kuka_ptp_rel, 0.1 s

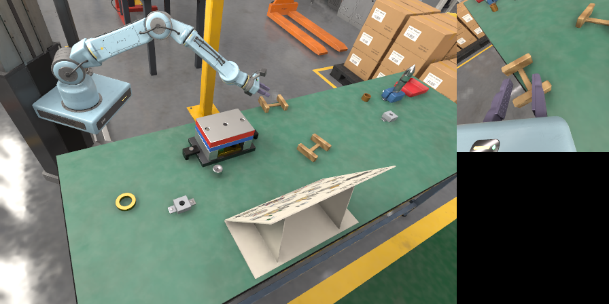R joints -29 59 -25 68 -16 -14 -135, 856 223 86, 91 18 -38, 19 -98 -1, 34. Torso joints 428. Camera 855 -786 765, -8 66 -74, 96 26 13

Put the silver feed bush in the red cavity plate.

PTP_REL {A1 -0.17, A2 0.80, A3 -0.49, A4 0.19, A5 0.83, A6 -1.06, A7 0.31}
GRIP(0.9)
